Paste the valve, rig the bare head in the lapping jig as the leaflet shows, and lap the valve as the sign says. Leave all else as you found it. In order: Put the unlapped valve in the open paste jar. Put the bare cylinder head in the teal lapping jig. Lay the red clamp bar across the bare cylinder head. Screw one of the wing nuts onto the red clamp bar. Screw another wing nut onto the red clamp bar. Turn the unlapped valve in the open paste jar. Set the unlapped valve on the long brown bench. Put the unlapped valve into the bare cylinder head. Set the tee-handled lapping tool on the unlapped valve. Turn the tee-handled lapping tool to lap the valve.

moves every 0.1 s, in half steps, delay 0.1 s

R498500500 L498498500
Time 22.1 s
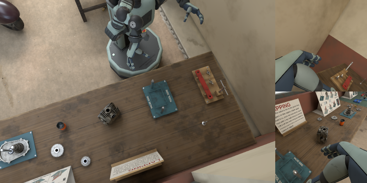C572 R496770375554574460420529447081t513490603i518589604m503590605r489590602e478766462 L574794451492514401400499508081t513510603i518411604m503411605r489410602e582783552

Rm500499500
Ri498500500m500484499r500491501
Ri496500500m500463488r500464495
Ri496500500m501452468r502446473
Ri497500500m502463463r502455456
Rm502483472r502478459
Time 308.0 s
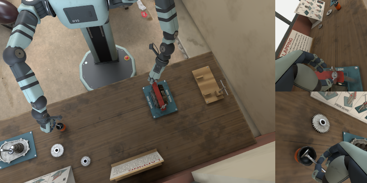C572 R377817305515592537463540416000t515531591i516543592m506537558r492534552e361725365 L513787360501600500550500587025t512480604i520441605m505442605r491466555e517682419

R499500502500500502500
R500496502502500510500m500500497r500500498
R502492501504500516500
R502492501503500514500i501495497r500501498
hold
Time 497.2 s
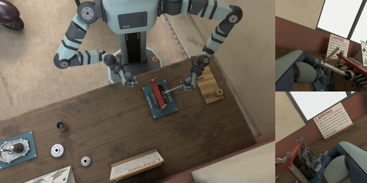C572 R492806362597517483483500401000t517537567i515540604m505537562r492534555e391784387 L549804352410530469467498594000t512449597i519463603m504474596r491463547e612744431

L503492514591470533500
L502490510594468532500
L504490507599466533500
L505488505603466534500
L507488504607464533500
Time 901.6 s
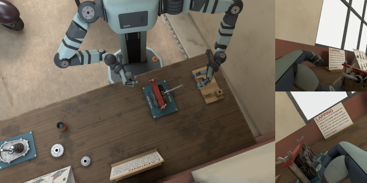C572 R493806363597517483483500401000t517537567i515540604m505537562r492534555e391784387 L571797358410529469482541590061t513497604i520424605m505424605r492466555e613748439

Lt500510500i500491501m500490500
Lt500511499i500490500m500489500
Li500493499
hold
L499496502
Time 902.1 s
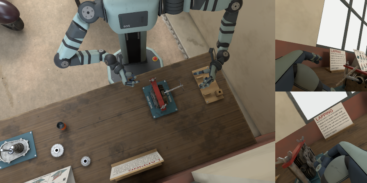C572 R493806362597517483483500401000t517537567i515540604m505537562r492534555e391784387 L574796359410529469483540590081t513510603i520412605m506411605r492466555e613748444

R500500500
R504502491
R510506475
R519512458
R525516444500500502500
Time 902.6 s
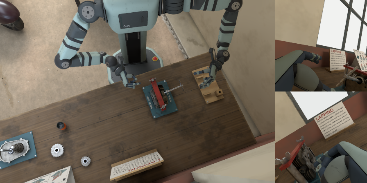C572 R495808357597517484483500401000t517537567i515540604m505537562r492534555e394783384 L574795359410529469483541590081t513511603i520411604m506411605r492466555e613748444

R528518438
R529518435
R529520435
R529516443
R528508462
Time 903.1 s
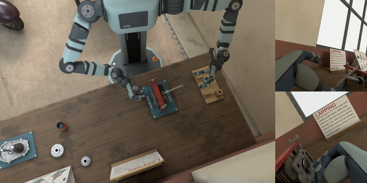C572 R503812342597518484483500401000t517537567i515540604m505537562r492534555e400781378 L574795359410530469483540590081t513511603i520411604m506411605r492466555e613748444

R527500483
R522494499
R518494506
R508496506
hold
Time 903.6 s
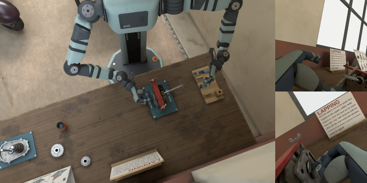C572 R509812339597518484484500401000t517537567i515540604m505537562r492534555e406781375 L574795359410529469483541590081t513511603i520411604m506411605r492466555e613748444

hold
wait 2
R496498501
R494498499
hold
hold
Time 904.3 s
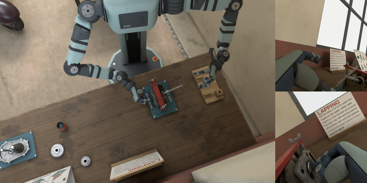C572 R509812339597518484483500401000t517537567i515540604m505537562r492534555e406781375 L574795359410529469483541590081t513511603i520411604m506411605r492466555e613748444

hold
R501498504
R503498503e501506504
R505496505
R505496505
R507494504
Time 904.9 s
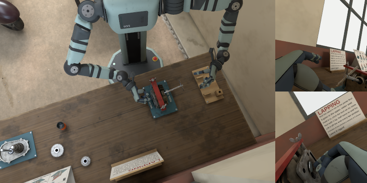C572 R510812339597518484483500401000t517537567i515540604m505537562r492534555e406781375 L574795359410529469483541590081t513511603i520411604m506411605r492466555e613748444

R507496504
R505496503
R503496503i499503501
R505496505
R505496505
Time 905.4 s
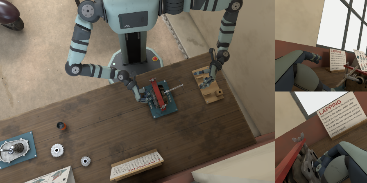C572 R511811340597518484483500401000t517537567i514541605m505537562r492534555e408782375 L574795359410530469483541590081t513511603i520411604m506411605r492466555e613748444

R505498505
R505498503
R503498503
hold
hold
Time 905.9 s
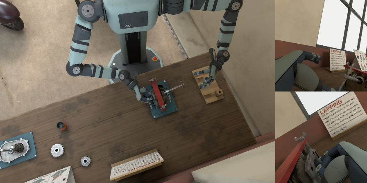C572 R513811340597518484483500401000t517537567i514543605m505537562r492534555e409782374 L574795359410530469483541590081t513511603i520411604m506411605r492466555e613748444

Ri500499500
hold
R496498501i500498499
R487502497i501495498
R474506496i501495498
R464506503i501496499
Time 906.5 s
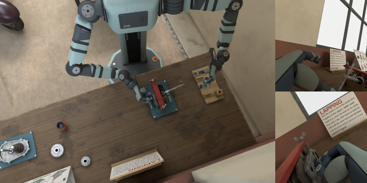C572 R512811340597518484483500401000t517537567i514541605m505537562r492534555e408782374 L574795359410529469483541590081t513511603i520411604m506411605r492466555e613748444

R456502515i500498500
R457494535i500500501
R457490552500498500500i499502501
R457488560
R457488560
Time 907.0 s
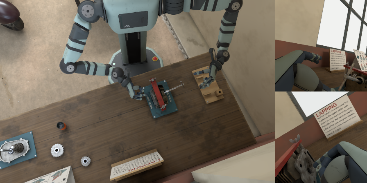C572 R502811346597518484484500401000t517537567i515538604m505537562r492534555e400781378 L574795359410529469483541590081t513511603i520411604m506411605r492466555e613748444

R459486560e463510534
R461488557
R468490547
R477492532
R488496517
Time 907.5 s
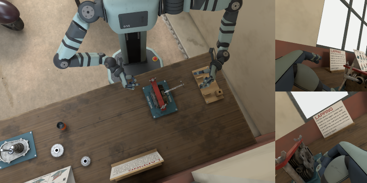C572 R492808360597518484484500401000t517537567i514540605m505537562r492534555e391782386 L574795359410529469483541590081t513511603i520411604m506411605r492466555e613748444

hold
hold
hold
Ri500501500
Rt500500508i499509502m500500504r500499501
Rt498491527i499525504m499503520r500498513
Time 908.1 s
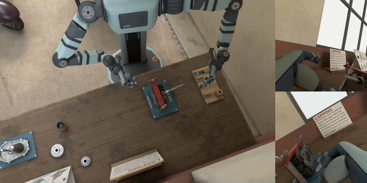C572 R491808362597518484484500401000t517537567i514540604m505537562r492534555e390782387 L574795359410530469483541590081t513511603i520411604m506411605r492466555e613748444

Rt496470536i501536502m498523537r498510535
Rt496454528i502540498m498543539r497542545
Rt497463513i503526496m499549523r496556534
Rt499477500i503517496m500530507r499547513
Rt500490498m500517500r501521500
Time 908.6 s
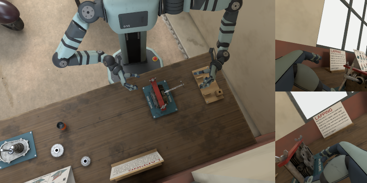C572 R491808362597518484484500401065t513499605i515582606m503573606r489565603e390782387 L574795359410529469483541590081t513511603i520411604m506411605r492466555e613748444

Rr501508498
hold
hold
hold
Rr500501500
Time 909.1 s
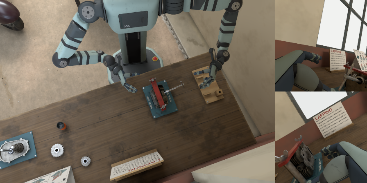C572 R491808362597518484484500401081t513489603i517587605m503589606r489589602e390782387 L574795359410529469483541590081t513511603i520411604m506411605r492466555e613748444

hold
hold
hold
hold
hold
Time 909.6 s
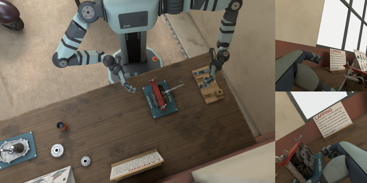C572 R491808362597518484484500401081t513489603i517587605m503589606r489590602e390782387 L574795359410529469483541590081t513511603i520411604m506411605r492466555e613748444

done
